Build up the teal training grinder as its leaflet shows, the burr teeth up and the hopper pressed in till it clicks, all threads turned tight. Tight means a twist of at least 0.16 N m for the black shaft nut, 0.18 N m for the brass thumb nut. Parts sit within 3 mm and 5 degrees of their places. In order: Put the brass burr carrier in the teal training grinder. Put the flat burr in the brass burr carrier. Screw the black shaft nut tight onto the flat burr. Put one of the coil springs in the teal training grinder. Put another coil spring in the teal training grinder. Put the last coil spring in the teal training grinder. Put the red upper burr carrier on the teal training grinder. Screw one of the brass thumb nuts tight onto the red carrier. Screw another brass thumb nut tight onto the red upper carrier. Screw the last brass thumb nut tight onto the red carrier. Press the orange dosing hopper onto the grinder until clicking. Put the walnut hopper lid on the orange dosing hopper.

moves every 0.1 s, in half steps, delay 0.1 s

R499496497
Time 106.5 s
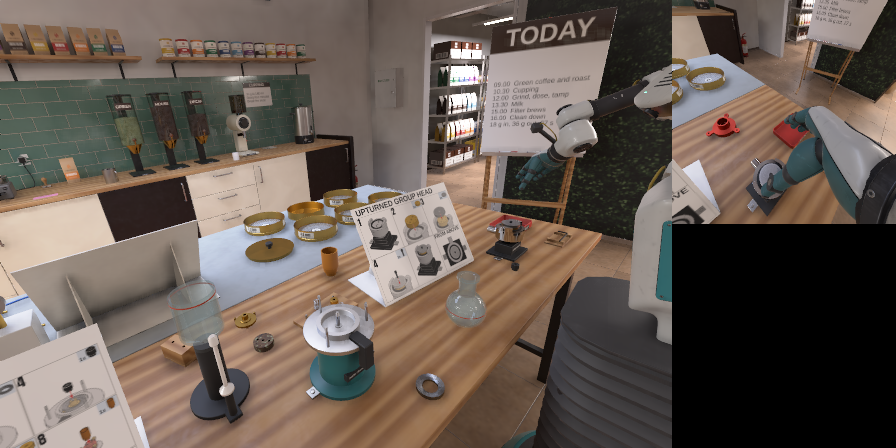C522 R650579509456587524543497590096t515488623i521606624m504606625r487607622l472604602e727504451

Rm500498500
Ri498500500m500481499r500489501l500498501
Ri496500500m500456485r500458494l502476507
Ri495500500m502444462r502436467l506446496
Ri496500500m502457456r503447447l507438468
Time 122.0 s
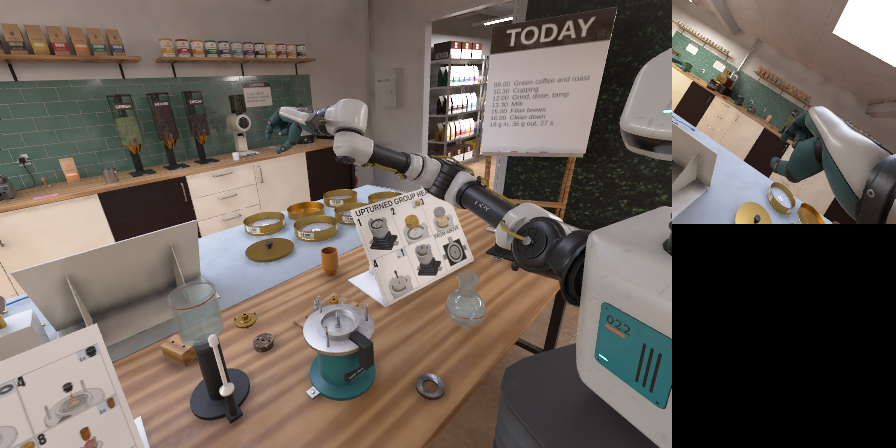C522 R456525457433566534445425538017t515524624i515569625m506543574r490540566l478539560e567557451

R503496499
R502502507496500499500
R498514523492502497500
R494530540486506497500
R491548554481508493500
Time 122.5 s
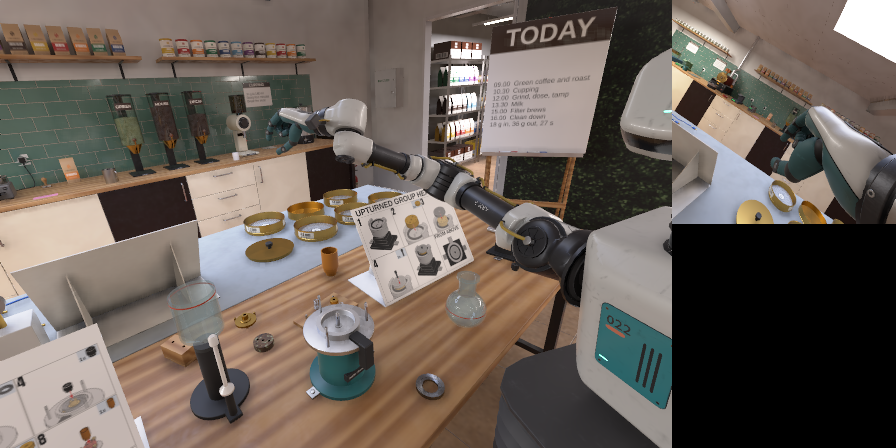C522 R456528460434568532445427541017t515524624i515569625m506543574r490540566l478539560e566561451

R487566564477508492500
R484584567474508488500
R477608562469508485500
R474626552466506481500e458562480
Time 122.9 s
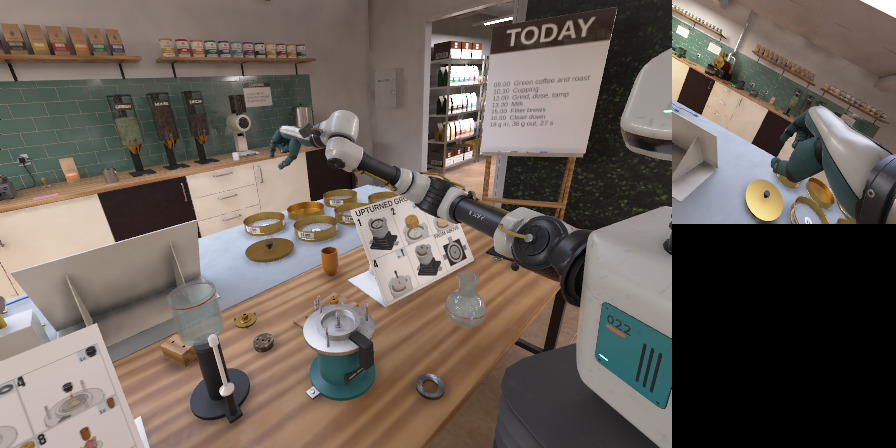C522 R453541472439576524443437554017t515524624i515569625m506543574r490540566l478539560e561571450

R470644536463502478500
R465658515461498477500
R460668492460494475500
R460664468463490474500
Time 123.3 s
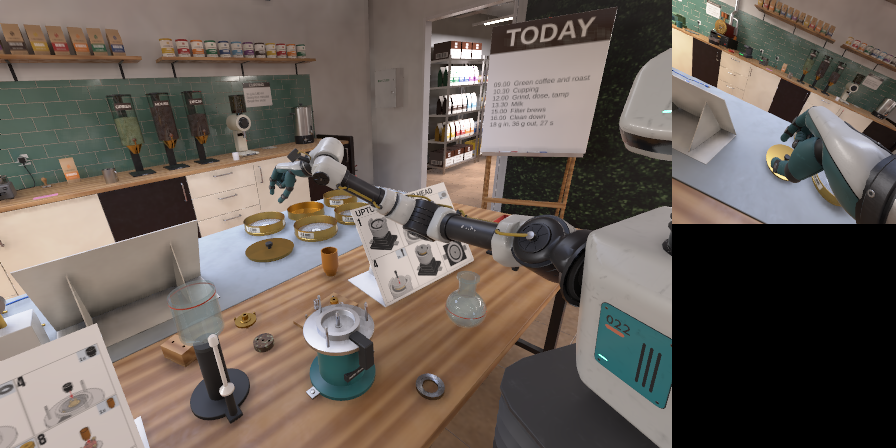C522 R446572479452588503436463568017t515524624i515569625m506543574r490540566l478539560e551584445

R460656445465486474500
R463646427468484478500
R467630416472484479500
R473610411473482481500
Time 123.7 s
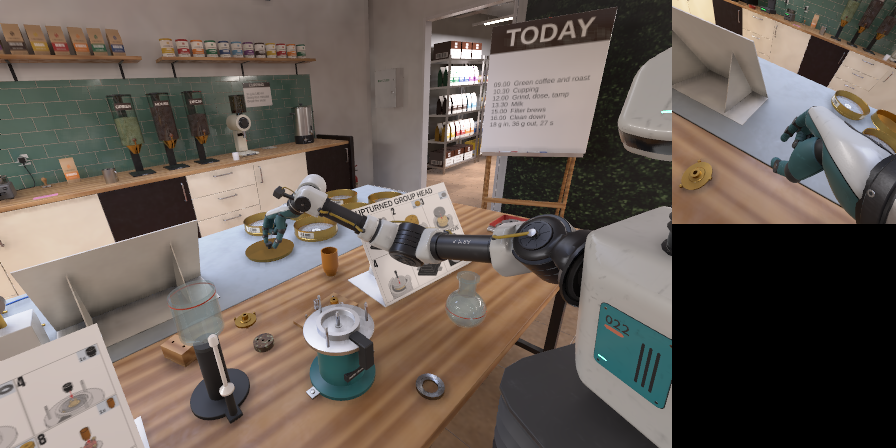C522 R438606468470592476426493567017t515524624i515569625m506543574r490540566l478539560e540596434

R478590413476482483500
R484570426481486487500
R490548441488490491500
R497526463493492495500
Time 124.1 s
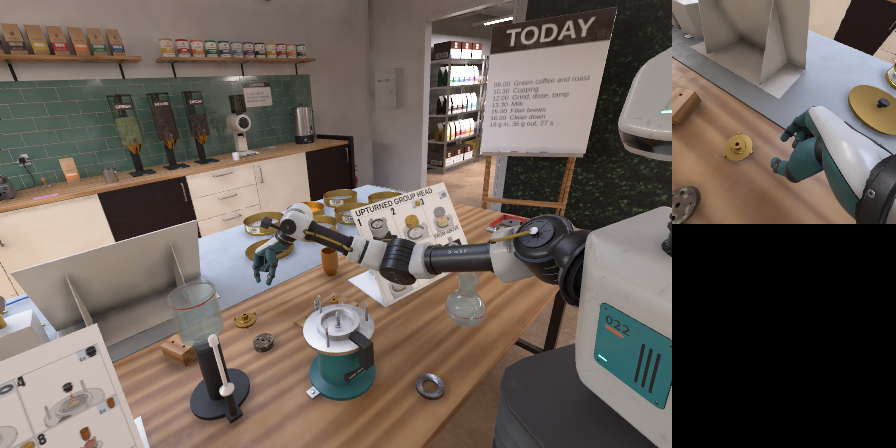C522 R433626451485589457419514557017t515524624i515569625m506543574r490540566l478539560e532602424

R501510481
hold
R503496497500500500500
R504494499
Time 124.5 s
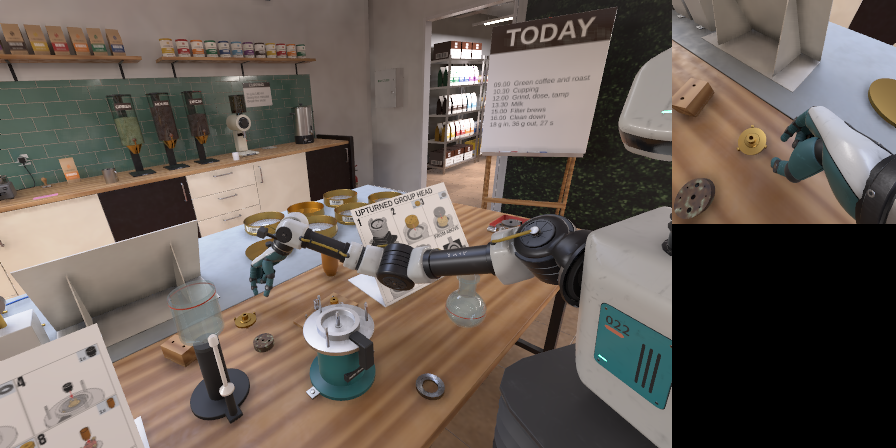C522 R432630446489588454417517553017t515524624i515569625m506543574r490540566l478539560e531603422

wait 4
R504496499
hold
hold
hold
R496490492497500514500
R490484488492500527500
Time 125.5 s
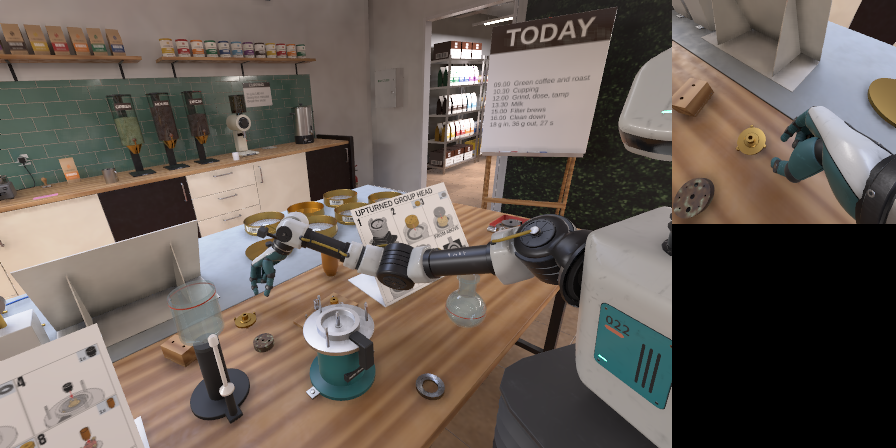C522 R432630446488588454417517553017t515524624i515569625m506543574r490540566l478539560e531603422

R486482486490500533500
R486484486490498533500
R487498483492498523500
R490510481496500511500
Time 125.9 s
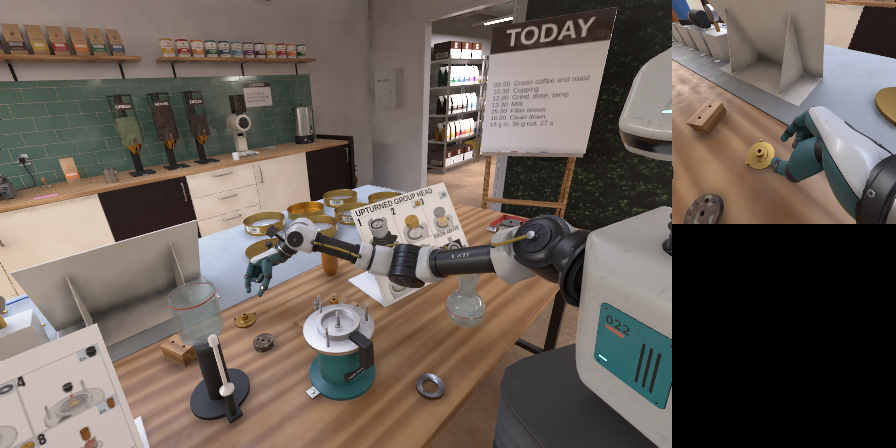C522 R428628443469580448414501552017t515524624i515569625m506543574r490540566l478539560e539607428

R493512485
R498506489
R502500494
hold
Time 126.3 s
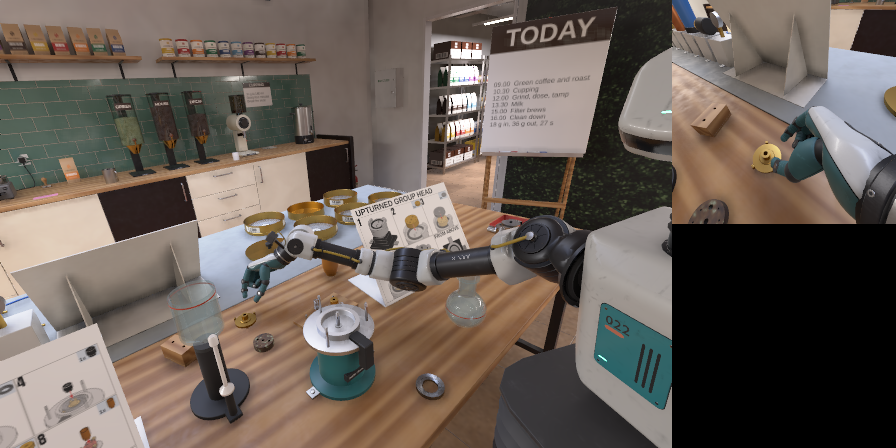C522 R426630440468579447415500552017t515524624i515569625m506543574r490540566l478539560e539608426

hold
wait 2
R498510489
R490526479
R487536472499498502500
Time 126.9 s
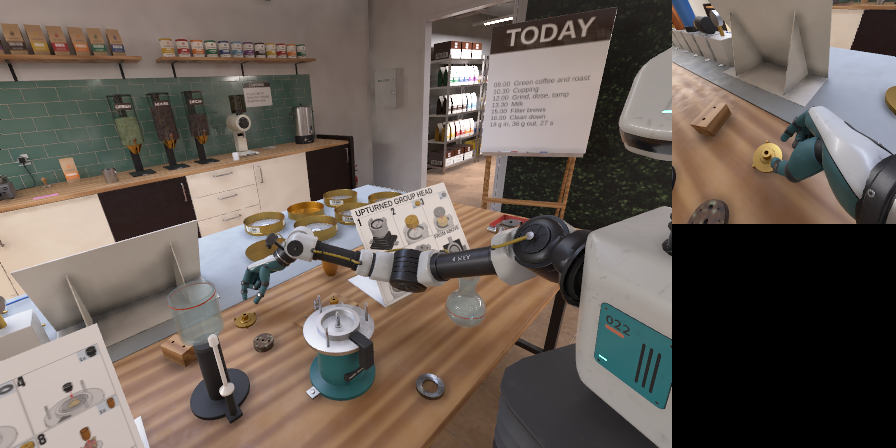C522 R426632439468579448415500552017t515524624i515569625m506543574r490540566l478539560e538609426

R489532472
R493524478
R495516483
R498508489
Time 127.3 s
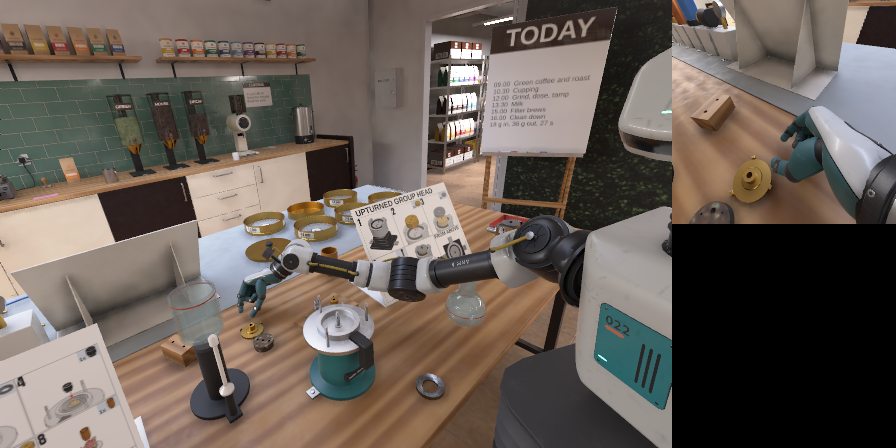C522 R423639435468578447414500551017t515524624i515569625m506543574r490540566l478539560e536612421

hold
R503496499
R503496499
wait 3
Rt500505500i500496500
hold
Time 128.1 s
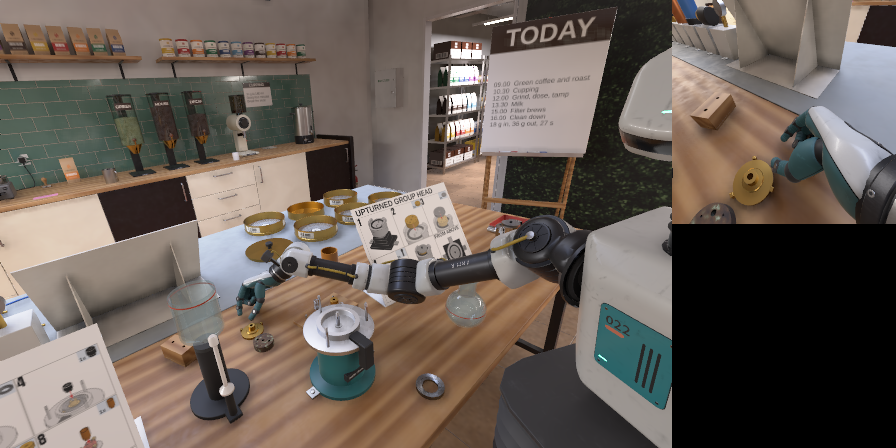C522 R422640434468579447414500551017t515524624i515569625m506543574r490540566l478539560e536613420

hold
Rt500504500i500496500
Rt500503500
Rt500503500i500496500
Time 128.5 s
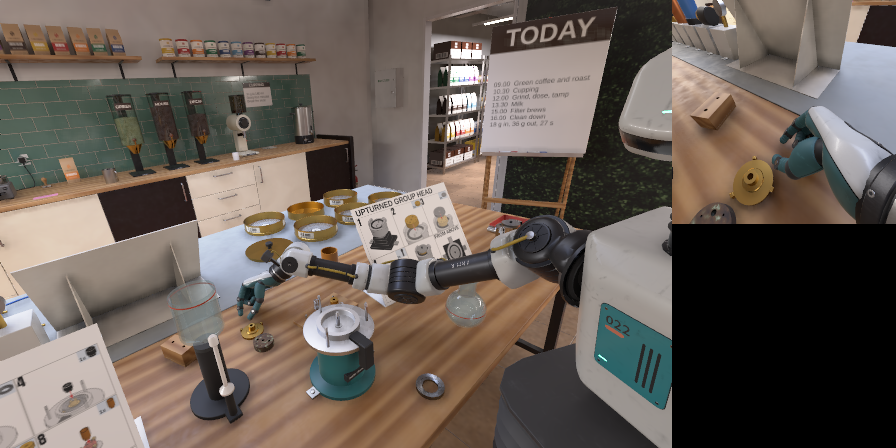C522 R422640434468579447414500551008t515531624i515564625m506543574r490540566l478539560e536613420

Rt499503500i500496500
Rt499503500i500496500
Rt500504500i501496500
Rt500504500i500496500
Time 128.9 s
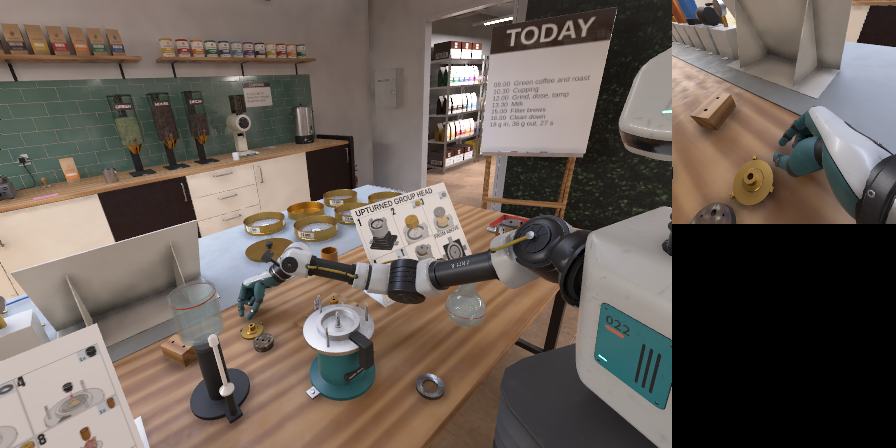C522 R422640434468579447414500551003t515534624i516560625m506543574r490540566l478539560e536613420

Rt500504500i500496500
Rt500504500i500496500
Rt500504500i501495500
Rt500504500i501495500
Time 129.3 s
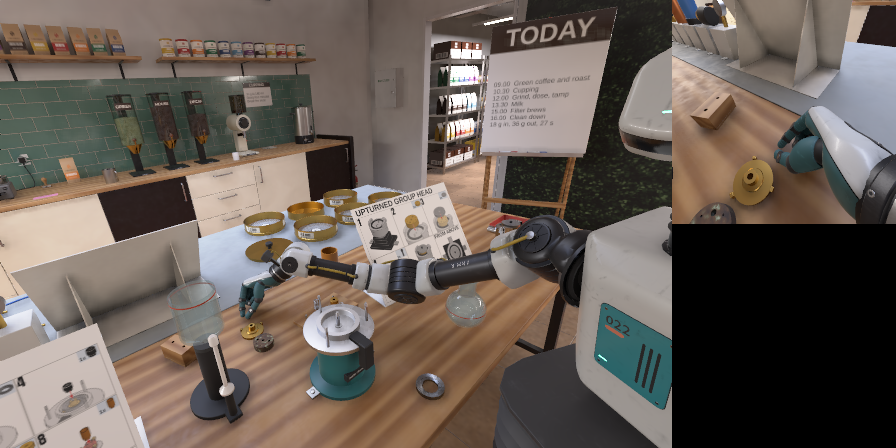C522 R422640434468579447414500551000t515538624i516556625m506543574r490540566l478539560e536613420

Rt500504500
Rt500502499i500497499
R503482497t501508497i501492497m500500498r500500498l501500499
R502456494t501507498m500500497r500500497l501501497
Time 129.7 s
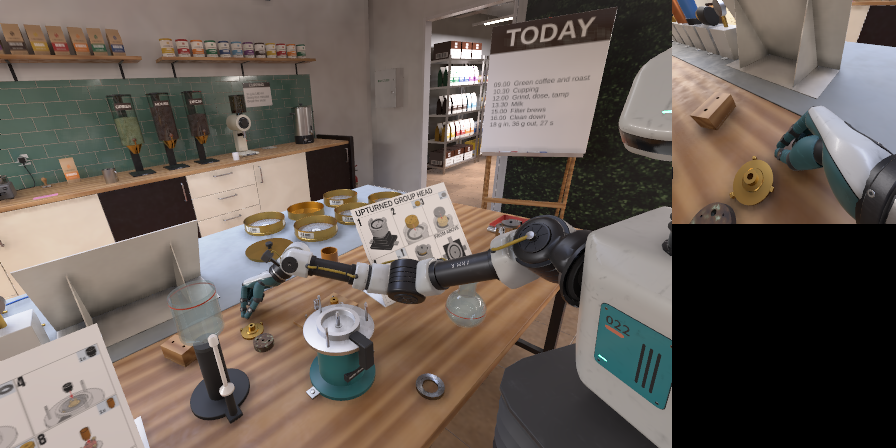C522 R422640434468579447414500551000t515540624i517553626m506543574r490540566l478539560e536613420

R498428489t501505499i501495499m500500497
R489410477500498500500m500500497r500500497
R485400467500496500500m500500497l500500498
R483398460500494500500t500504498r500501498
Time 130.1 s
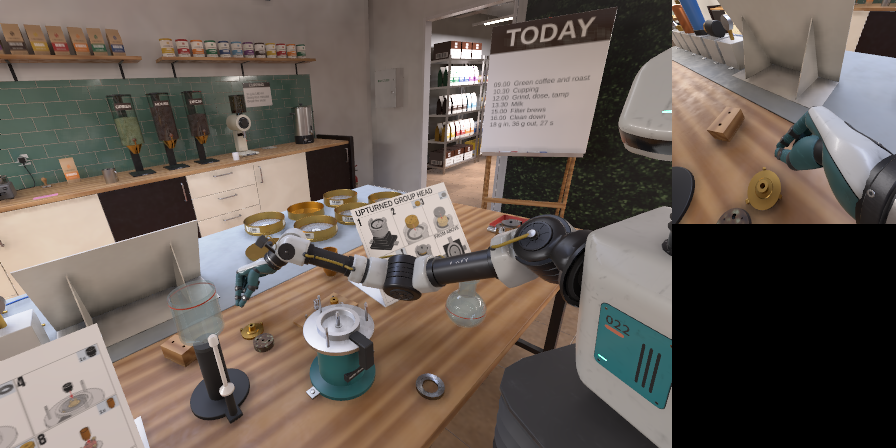C522 R421626431468578447414500551000t515541624i517552626m506543570r490540563l479540557e533610420

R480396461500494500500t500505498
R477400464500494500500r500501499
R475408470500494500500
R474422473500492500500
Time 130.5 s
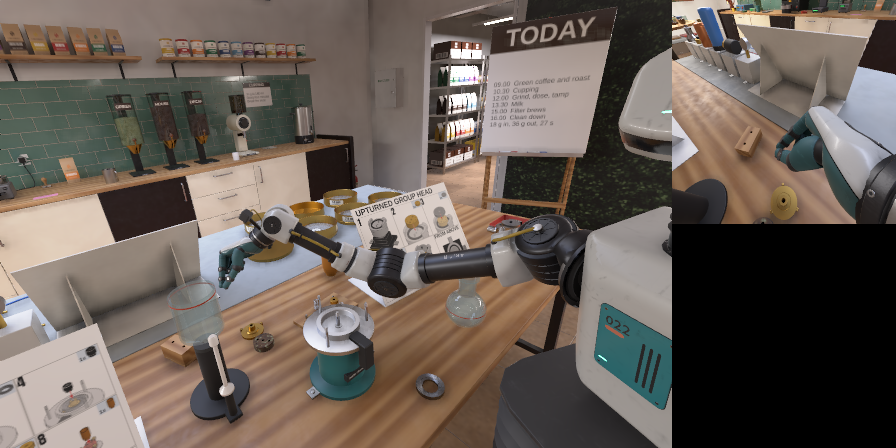C522 R415604423471578445412500547000t515540624i517551626m506543569r490541561l479540555e521599411

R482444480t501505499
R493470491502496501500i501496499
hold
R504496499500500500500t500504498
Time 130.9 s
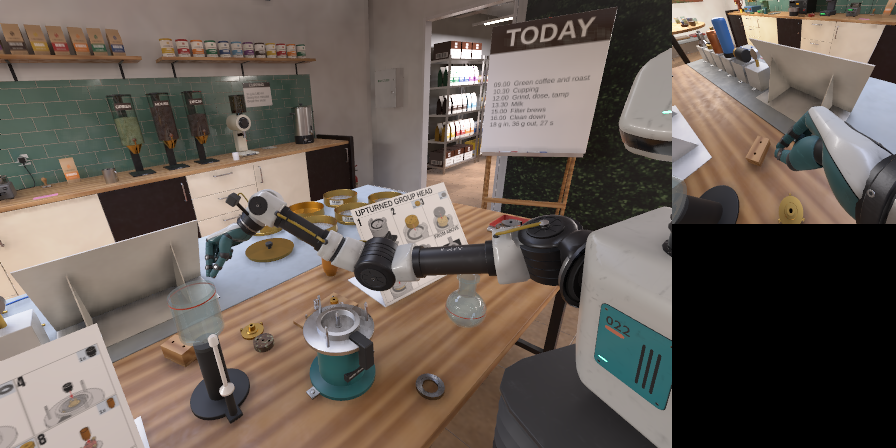C522 R412597421473579445410500544000t515540625i517551626m506543569r490541561l479540555e516591407

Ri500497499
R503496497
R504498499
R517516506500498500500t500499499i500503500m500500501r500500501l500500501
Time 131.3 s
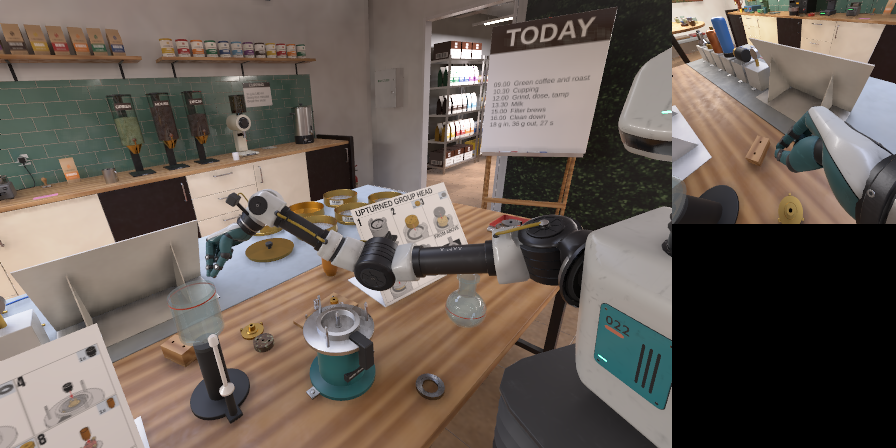C522 R412597421473579444410500544000t515539624i517551625m506543569r490541561l479540555e516591407

R531538515500494500500t500490500i499513501m500500504r500500502l500500502
R546560525500490500500t500484500i498521502m500500505r500499505l500499504
R554568528499488502500i498518500l501499503
R559576530499486502500m500500502r500500502l500500502
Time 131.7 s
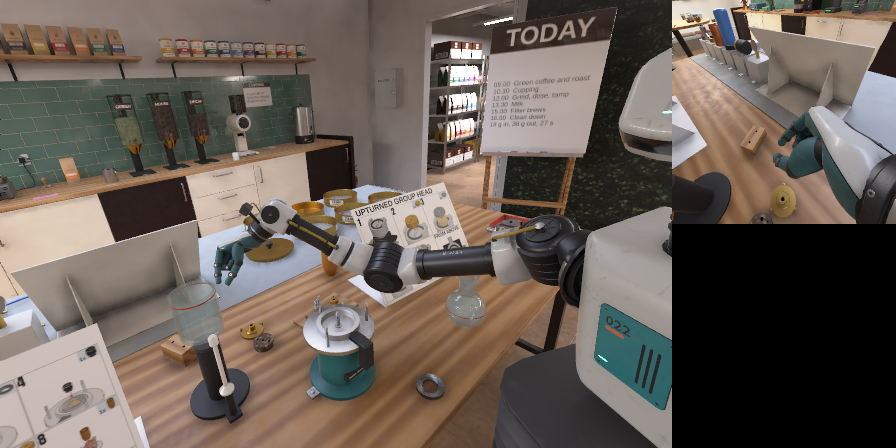C522 R418607424476579443408500540010t515529624i516564627m506543573r490540564l478539558e522598413

R559578530500486500500r500500501
R554572526500486500500l500500501
R547562522500488500500
R530548507t500501500
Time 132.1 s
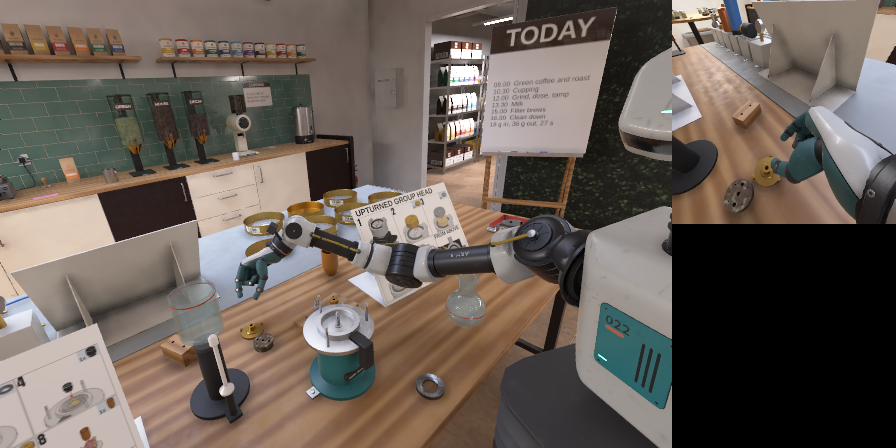C522 R430623430481579442405500530019t515523624i515571626m506543574r490540566l478539560e536605426

R514532492
R503518486500498500500
R502510490
hold
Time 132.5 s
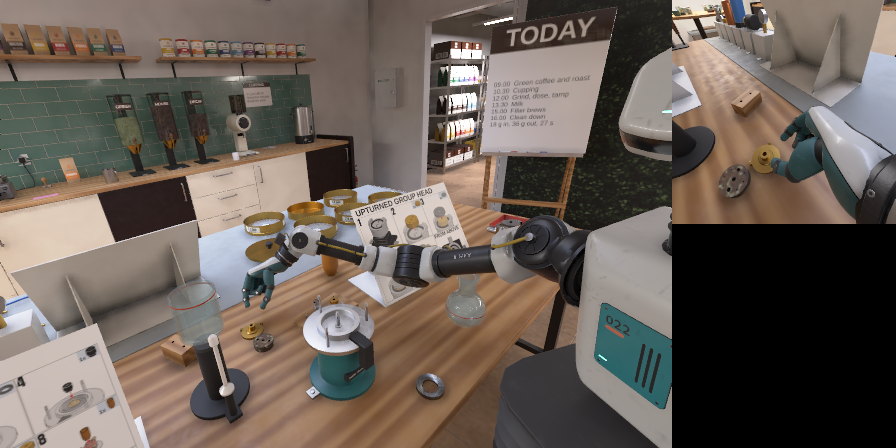C522 R432630430482579441404499528018t515524624i515571626m506543574r490540566l478539560e541608429

hold
hold
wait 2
R500510487
R498526476
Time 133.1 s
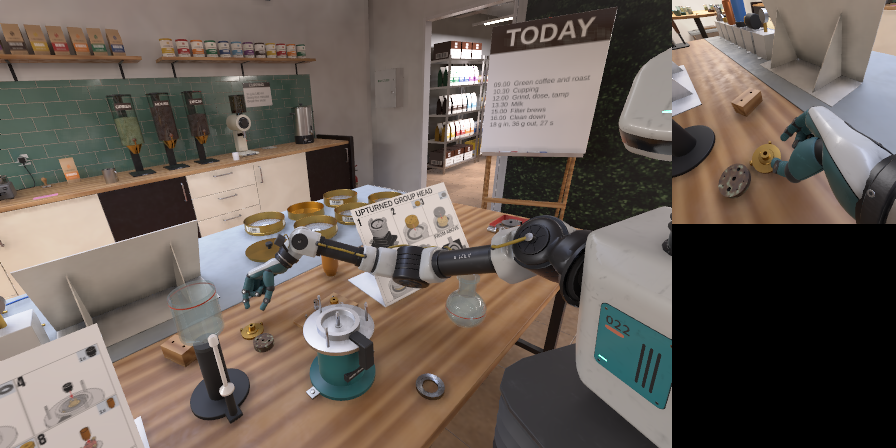C522 R432631430482579441404500528018t515524624i515571626m506543574r490540566l478539560e541608429

R495536466
R495532468
R496524475500500500500
R500518483
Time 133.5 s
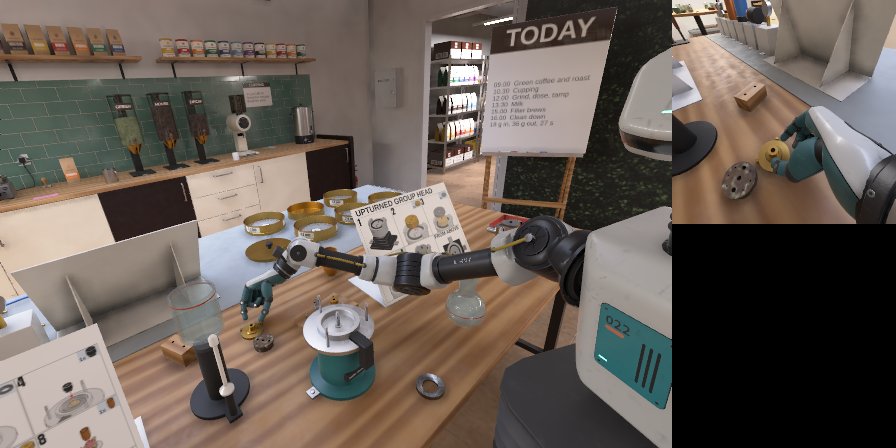C522 R430637424482579441404500528018t515524624i515571626m506543574r490540566l478539560e540612425

R502508490
R503502492
hold
hold
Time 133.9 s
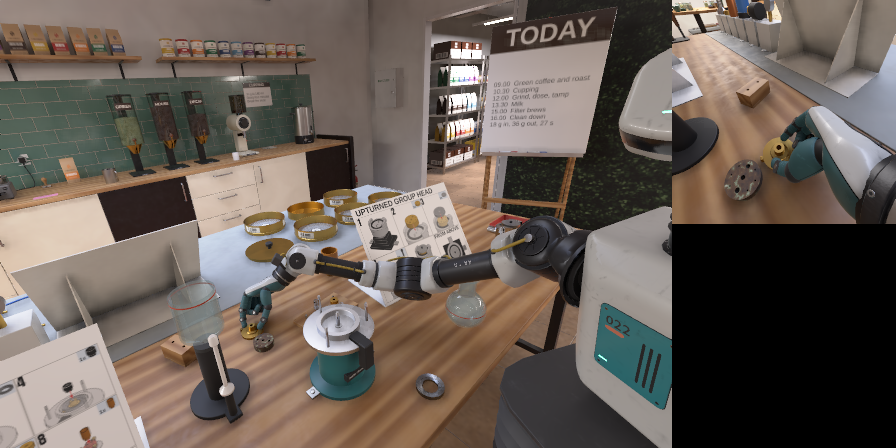C522 R430640422483579441404500528018t515524624i515571626m506543574r490540566l478539560e540614424

R503496499
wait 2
Rt500504500i500493499
hold
Ri500494500
Rt500503500i500496500
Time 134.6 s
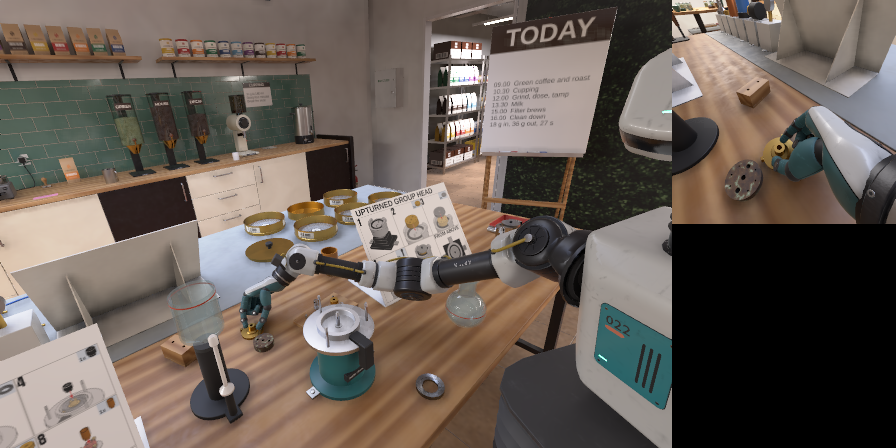C522 R430641422483579441404500528012t515527624i515565625m506543574r490540566l478539560e540614424

Rt500503500i500496500
Rt500503500i500495500
Rt500503500i501496500
Rt500503500i500501500
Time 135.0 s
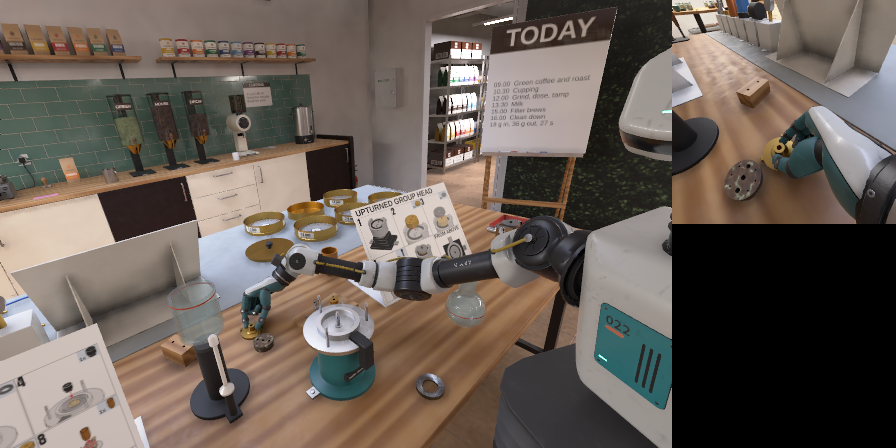C522 R430641422483579441404500528007t515530624i515561626m506543574r490540566l478539560e540614424

Rt500504500
Rt500503499i500494498r500500499l500500499
Rt501506498i502489497m500500497r500500497l501500497
Rt500504499i501490498
R503482499t500505498m500500497r500500497
R501458498t501507498m500500497r500500497l501500497
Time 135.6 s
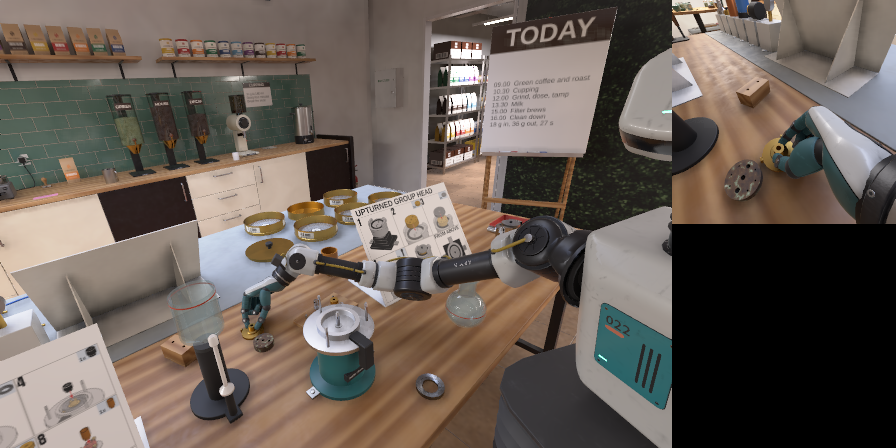C522 R430641422483579441404500528005t515531624i516559626m506543571r490540564l479539557e540614424

R493430495500502500500t501508498m500500497r500500497
R482410491500506500500t502510497i501491497m500500497r500500497
R475402487500510500500t502511497i502490496m500500497r500500497l500500498
R471398485500510500500t502512497i502488496m500500497l500501498
